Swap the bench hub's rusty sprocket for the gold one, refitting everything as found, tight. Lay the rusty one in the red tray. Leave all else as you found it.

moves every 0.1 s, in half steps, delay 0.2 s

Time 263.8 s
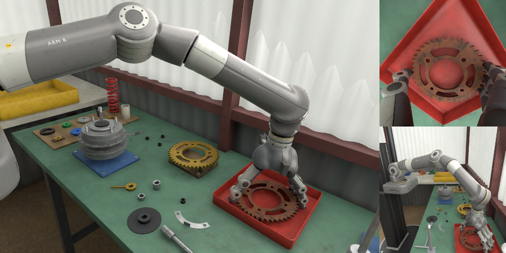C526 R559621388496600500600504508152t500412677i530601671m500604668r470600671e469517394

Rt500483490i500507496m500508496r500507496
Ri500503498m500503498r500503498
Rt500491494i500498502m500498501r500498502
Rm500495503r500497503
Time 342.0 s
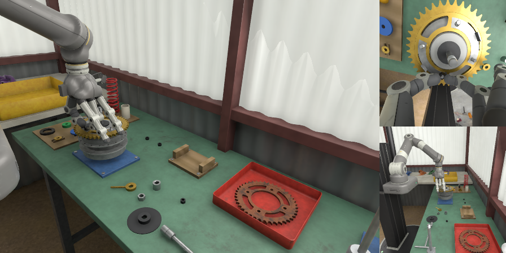C526 R421593428500600500582500443006t500483659i530617663m500513660r470617663e335484402

R498502499498608499500t500507496i500493504m500490495r500494504e469586528
R498502499500608500500i500493504m500489494r500495503
R500502500500582500500t500508495i500495503r500495503
R501502498500538500500i500496503m500488493r500495503
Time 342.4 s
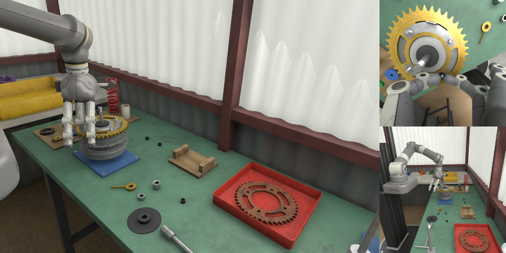C526 R421593428500600500512500401006t500483659i530609669m500513661r470608669e327501408

Rt500509495i500495503m500487493r500495503
Ri500495503m500486492r500495503
Rt500510494i500496502r500495503
Rt500505497i500499500m500492496r500499501
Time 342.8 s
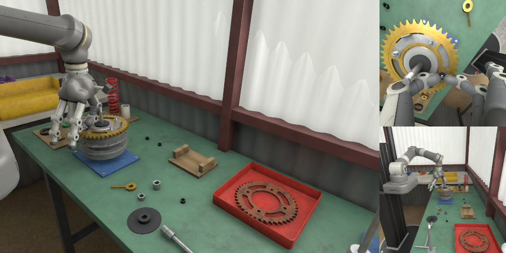C526 R421593428500600500474500403006t500483659i530603673m500513660r470603672e324509411

Rt500499500i500503499m500499500r500503498
Rt500498500m500501500
Rt500497500i500502499m500503500
R500500500500476500500t500497500m500504500
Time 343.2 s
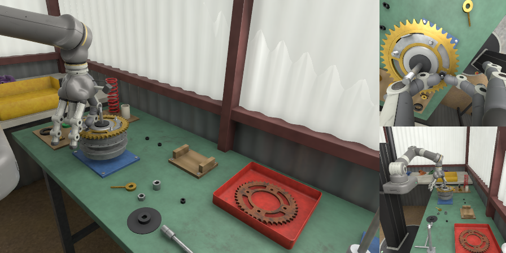C526 R421593428500600500474500403006t500483659i530600674m500513660r470600674e325509411

R500500500500438500500
R502500501500412500500t500499500i500508495m500503500r500507496
R503498499500404500500t500501500i500515490r500514491
R502498501500404500500i500516489m500501500r500517489
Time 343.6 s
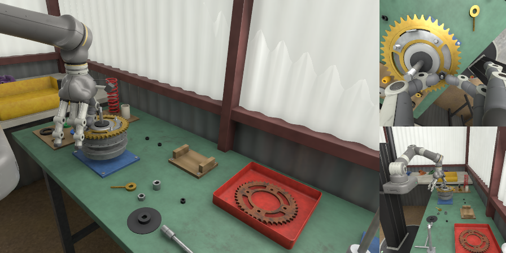C526 R421593428500600500488500401012t500480659i530602673m500515660r470603672e326504409

R502500501500406500500i500514490r500514490e526438478
R500500500500428500500
R498502499498466499500t500500499i500504496
R500500500i500501499
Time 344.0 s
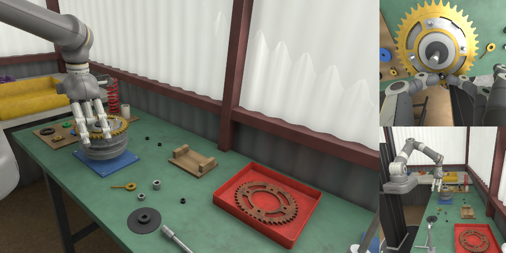C526 R421593428500600500565500424013t500481658i530619662m500517660r470619661e332489405

Ri500501499r500501499
Rr500501499
Rt500505500i500502499m500494499r500502498
hold
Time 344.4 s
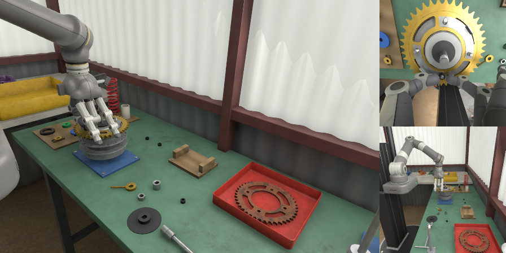C526 R421593428500600499576500435013t500481657i530623658m500517660r470623659e333486404

R500500500500502500500m500495500
Rt500499500m500499500
R501502498500524500500t500502498i500499501m500495497r500498502
R501502498500562500500t500506496i500496503m500490494r500494505
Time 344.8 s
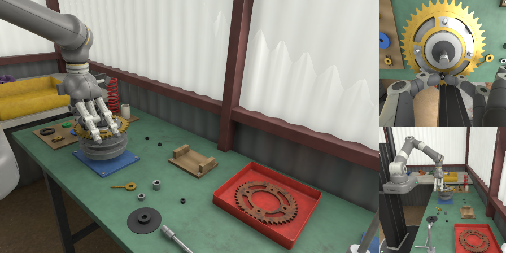C526 R421593428500600499575500434007t500483658i530624658m500513661r470624657e333486403

R501500498500588500500t500509495i500492507m500487492r500493506
R500502500500596500500i500492506r500492506
R500502500500596500500i500492506m500485492r500492506
R498502499500596500500i500492506r500492506
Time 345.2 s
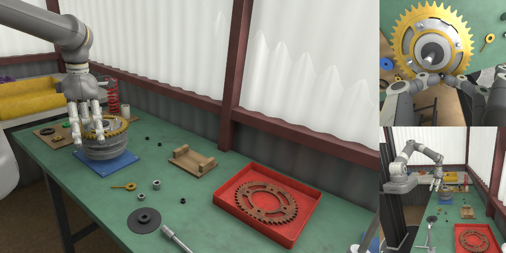C526 R421593428499600500535500406007t500482658i530619662m500513660r470619662e330494406

R498502499500574500500t500510494i500497502r500492505
R501502498500536500500i500499500r500492505
Rr500492505
Rr500492505
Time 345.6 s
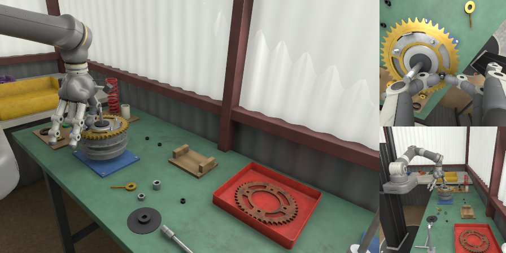C526 R421593428500600500475500403008t500482659i530607671m500514661r470609669e325508410

Rr500492504
Rr500493504
Rt500508496i500505497m500488494r500497502
Rt500503499i500502499m500496498r500502499
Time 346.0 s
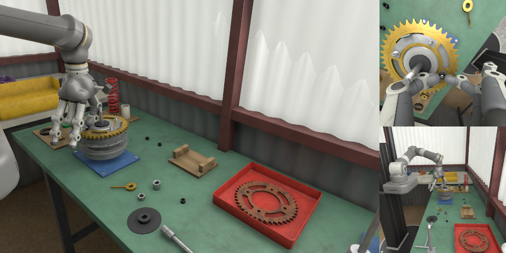C526 R421593428500600500474500403008t500482659i530602674m500514661r470599674e325509411

Rt500499500i500501500m500501500r500504498
Rt500498500m500502500
Rt500496500m500504500
R500500500t500495500i500498501m500505500
